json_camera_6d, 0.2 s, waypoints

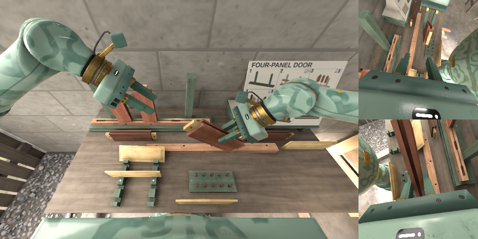R 144 55 416, -59 51 62, 0 -78 63, 24. L -80 -45 343, 70 44 56, 0 79 -61, 43. Base. Head 0 51. Camera 599, 0 -62 -78
{"right": {"position": [0.144, 0.055, 0.416], "rotation": [-0.805, -0.371, -0.463, -0.003, -0.778, 0.629], "gripper": 0.024}, "left": {"position": [-0.080, -0.045, 0.343], "rotation": [0.709, -0.432, -0.557, -0.001, 0.789, -0.614], "gripper": 0.043}, "base": [0.000, 0.000, 0.000], "head": [-0.001, 0.898]}

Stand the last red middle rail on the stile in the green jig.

{"right": {"position": [0.058, 0.019, 0.419], "rotation": [-0.721, -0.429, -0.544, -0.006, -0.781, 0.625], "gripper": 0.000}, "left": {"position": [-0.081, -0.045, 0.342], "rotation": [0.714, -0.430, -0.553, -0.004, 0.787, -0.617], "gripper": 0.043}, "base": [0.000, 0.000, 0.000], "head": [-0.004, 0.896]}
